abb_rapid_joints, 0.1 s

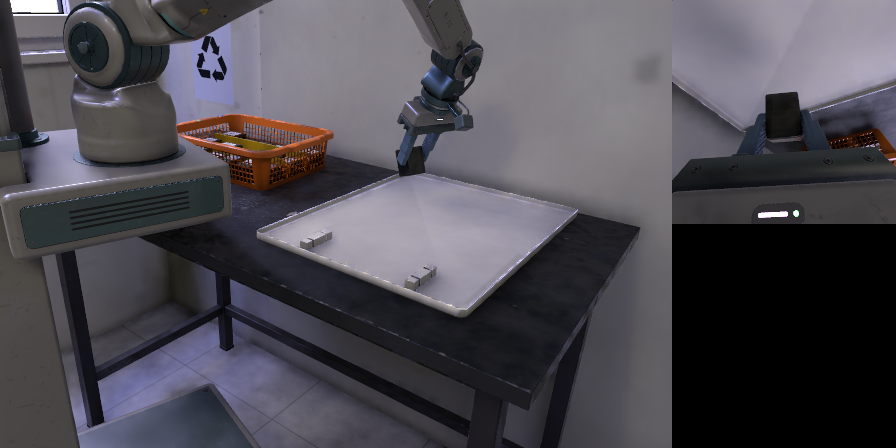R joints 55 61 54 96 -29 49 -82, 583 -87 95, 3 42 -91, -100 7 0, 42. Torso joints 522. Base. Camera -158 -853 379, 54 75 -38, 82 -58 3
MoveAbsJ [54.7,61.2,54.4,95.5,-28.9,49.1,-82.5], vmax, fine, tool0;
g_MoveTo 41.5;
Set_torso [521.7];
Set_base [0.0,0.0,0.0];

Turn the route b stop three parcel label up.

MoveAbsJ [62.0,74.2,58.8,94.6,-23.9,47.2,-91.5], vmax, fine, tool0;
g_MoveTo 35.5;
